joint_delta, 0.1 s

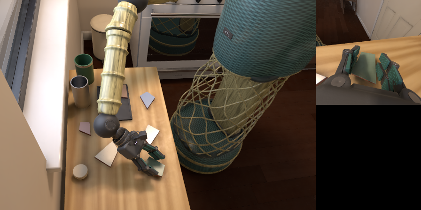R joints 95 -4 55 64 -3 -59 74, 706 339 45, -54 62 -57, 76 65 0, 56. Torso joints 675. Camera 976 651 925, -36 -49 -79, -88 45 12

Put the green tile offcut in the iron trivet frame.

R535536501568519562527487
